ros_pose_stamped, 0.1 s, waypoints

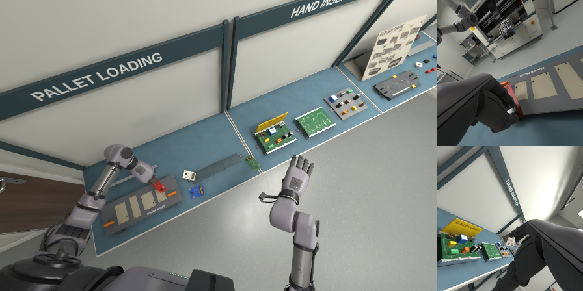R 418 -251 266, 50 -32 -80, 83 -10 55, 96, tips 15 -12 123, 26 105 124, 5 106 125, -16 106 122, -40 102 103. L 267 388 91, 1 0 -100, 44 90 0, 7, tips 15 -34 124, 21 -56 126, 5 -57 125, -12 -42 56, -28 -40 51. Base. Camera 214 12 913, 35 8 -93, 22 -98 0
right_pose: {position: {x: 0.4177, y: -0.2510, z: 0.2665}, orientation: {x: 0.736, y: 0.600, z: 0.096, w: 0.298}}
right_gripper: {position: 0.0960}
right_thumb: {thumb_x: 0.0150, thumb_y: -0.0121, thumb_z: 0.1231}
right_index: {index_x: 0.0259, index_y: 0.1054, index_z: 0.1244}
right_middle: {middle_x: 0.0050, middle_y: 0.1063, middle_z: 0.1253}
right_ring: {ring_x: -0.0161, ring_y: 0.1062, ring_z: 0.1217}
right_little: {little_x: -0.0397, little_y: 0.1020, little_z: 0.1032}
left_pose: {position: {x: 0.2668, y: 0.3879, z: 0.0907}, orientation: {x: 0.227, y: 0.974, z: 0.000, w: 0.006}}
left_gripper: {position: 0.0071}
left_thumb: {thumb_x: 0.0148, thumb_y: -0.0343, thumb_z: 0.1242}
left_index: {index_x: 0.0212, index_y: -0.0562, index_z: 0.1259}
left_middle: {middle_x: 0.0050, middle_y: -0.0567, middle_z: 0.1246}
left_ring: {ring_x: -0.0117, ring_y: -0.0419, ring_z: 0.0558}
left_little: {little_x: -0.0276, little_y: -0.0396, little_z: 0.0512}
base: {forward: 0.0000, left: 0.0000, turn_left: 0.000}

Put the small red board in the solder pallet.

right_pose: {position: {x: 0.4182, y: -0.2513, z: 0.2669}, orientation: {x: 0.736, y: 0.599, z: 0.095, w: 0.299}}
left_pose: {position: {x: 0.1807, y: 0.4437, z: 0.0888}, orientation: {x: 0.389, y: 0.921, z: -0.004, w: 0.001}}
left_gripper: {position: 0.0000}
left_thumb: {thumb_x: 0.0182, thumb_y: -0.0627, thumb_z: 0.1114}
left_index: {index_x: 0.0192, index_y: -0.0382, index_z: 0.1179}
left_middle: {middle_x: 0.0050, middle_y: -0.0462, middle_z: 0.1193}
left_ring: {ring_x: -0.0116, ring_y: -0.0420, ring_z: 0.0557}
left_little: {little_x: -0.0274, little_y: -0.0397, little_z: 0.0511}
base: {forward: 0.0000, left: 0.0005, turn_left: -0.001}
